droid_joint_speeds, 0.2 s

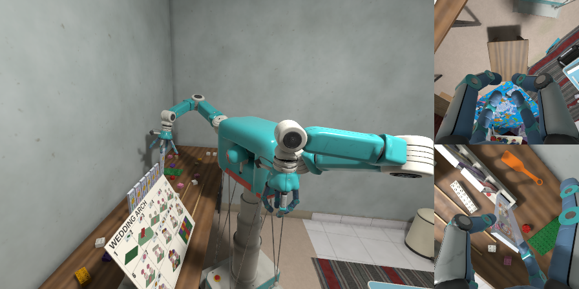R joints 64 110 -65 126 -79 64 -19, 364 -430 251, 23 9 -97, -59 -78 -21, 41, tips 0 -27 123, 85 0 117, 0 28 123, -87 0 116. L joints 60 113 -36 128 -60 95 -89, 285 411 359, 0 0 -100, -62 -79 0, 23, tips 0 18 123, 18 0 123, 0 -18 123, -18 0 123. Torso joints 448. Base. Camera 680 721 710, -49 -80 -33, -86 51 3

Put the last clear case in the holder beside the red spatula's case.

[-0.10, 0.04, -0.08, -0.09, 0.05, -0.20, -0.21, 0.79, 0.000, 0.000, 0.000, 0.000, 0.000, 0.000, 0.000, 0.000, 0.000, -0.009, 0.000, -0.005, 0.00, 0.00, 0.00, 0.00, 0.00, 0.00, 0.00, 0.82, 0.000, 0.000, 0.000, 0.000, 0.000, 0.000, 0.000, 0.000, 0.000, 0.000, 0.000, 0.000, 0.000, 0.000, 0.000, 0.00]
